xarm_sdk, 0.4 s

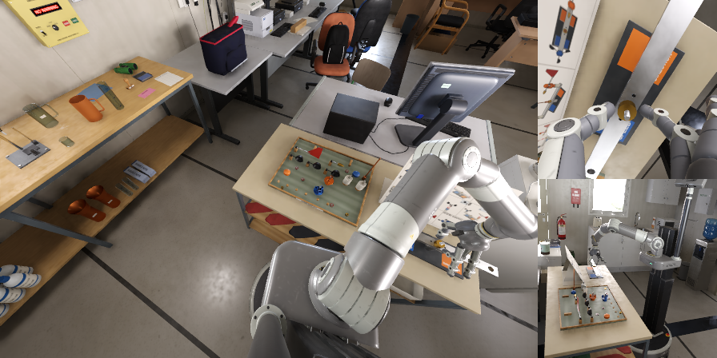R 382 -524 101, 0 -1 -100, -99 -15 0, 41, tips 0 -33 175, 30 123 158, 0 31 178, -30 123 158. Base. Camera 7 174 924, 52 14 -85, 25 -97 0
arm.set_servo_cartesian([381.6, -523.5, 101.3, 179.8, -0.5, -81.6])
arm.set_gripper_position(229)
arm.move_thumb(0.0, -33.1, 175.4)
arm.move_index(30.3, 123.2, 158.0)
arm.move_middle(0.0, 31.2, 177.9)
arm.move_ring(-30.3, 123.0, 158.3)
base.move(0.0, 0.0, 0.0)

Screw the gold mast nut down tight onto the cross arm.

arm.set_servo_cartesian([379.1, -513.4, 94.6, 180.2, 0.5, -80.6])
arm.set_gripper_position(178)
arm.move_thumb(0.0, -29.1, 175.4)
arm.move_index(30.3, 123.6, 157.6)
arm.move_middle(0.0, 26.2, 177.9)
arm.move_ring(-30.3, 125.1, 157.0)
